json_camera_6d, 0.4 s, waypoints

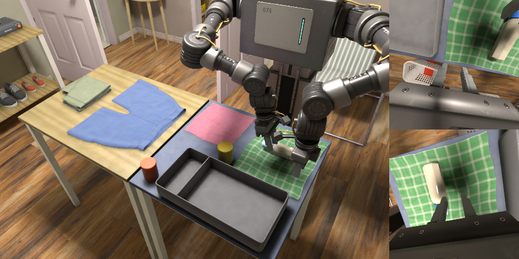R 297 57 1137, 30 81 50, -58 58 -58, 33. L 349 134 995, 7 74 67, 58 -58 58, 33. Camera 913, -7 -74 -67
{"right": {"position": [0.297, 0.057, 1.137], "rotation": [0.758, 0.115, -0.642, -0.578, 0.575, -0.579], "gripper": 0.033}, "left": {"position": [0.349, 0.134, 0.995], "rotation": [-0.814, -0.349, 0.465, 0.577, -0.580, 0.575], "gripper": 0.033}}

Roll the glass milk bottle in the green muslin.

{"right": {"position": [0.203, 0.096, 1.127], "rotation": [0.810, 0.316, -0.494, -0.577, 0.578, -0.577], "gripper": 0.033}, "left": {"position": [0.343, 0.186, 1.053], "rotation": [-0.814, -0.351, 0.463, 0.577, -0.577, 0.578], "gripper": 0.033}}
